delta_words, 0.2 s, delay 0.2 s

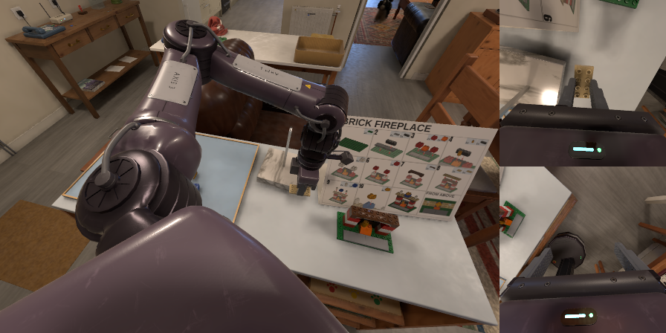R 515 283 -77, 4 100 1, 51 -1 -86, 110. L 154 527 349, -1 100 0, -18 0 -98, 25. Base. Head 54 50. Camera 635, 0 77 63, 100 0 0

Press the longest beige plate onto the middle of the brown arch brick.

R near 1 tipaway 0 L right 96 up 18 near 37 cw 2 close 24 B500500500 E500500
